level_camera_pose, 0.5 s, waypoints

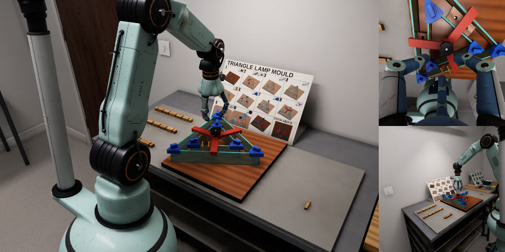R 58 561 1011, 1 100 0, 48 0 -88, 51, tips 0 -34 147, 28 17 146, -29 17 147. Base. Camera 756, -2 52 86, 100 5 0
R515640503501600500548500412051t500500500i500500500m500500500 B500500500

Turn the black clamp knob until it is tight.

R485634503500600500548500412051
